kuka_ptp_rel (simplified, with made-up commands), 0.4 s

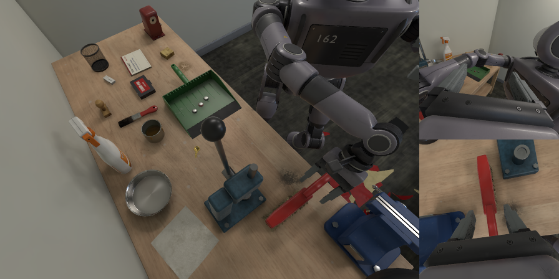R joints 100 -8 -102 41 -102 91 93, 614 -60 99, 33 -34 -88, -70 -71 1, 64. L joints 68 31 -28 99 -46 75 -33, 375 71 359, -30 -95 -7, -95 30 2, 94. Torso joints 335. Camera 811 -291 692, -45 -13 -88, -18 98 -6

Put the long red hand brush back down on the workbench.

R: PTP_REL {A1 4.54, A2 -1.77, A3 2.51, A4 4.15, A5 2.28, A6 5.51, A7 4.16}
